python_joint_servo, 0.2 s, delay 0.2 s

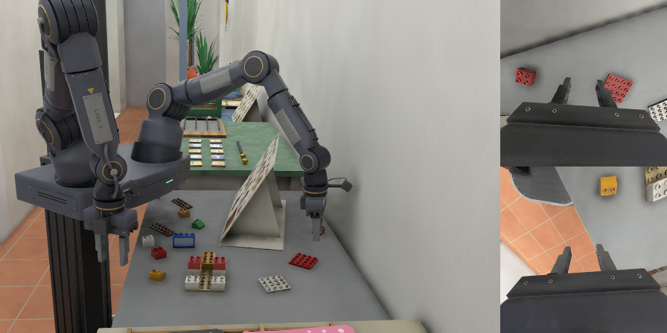R joints 11 35 -13 137 -81 11 -45, 285 -277 97, 0 0 -100, 97 23 0, 46. L joints -2 66 -10 72 -21 36 28, 604 212 57, 11 3 -99, 26 -97 0, 46. Torso joints 588. Base. Camera 1013 -968 619, -46 84 -29, 87 49 4
right.servo_j([0.190, 0.609, -0.225, 2.383, -1.409, 0.195, -0.777])
right.gripper.move(0.046)
left.servo_j([-0.027, 1.151, -0.177, 1.263, -0.361, 0.628, 0.487])
left.gripper.move(0.046)
torso.move(0.588)
base.move(0.000, 0.000, 0.000)

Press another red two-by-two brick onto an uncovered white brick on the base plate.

right.servo_j([0.186, 0.613, -0.231, 2.382, -1.419, 0.191, -0.767])
left.servo_j([0.199, 1.051, -0.082, 1.348, -0.460, 0.584, 0.170])
torso.move(0.589)
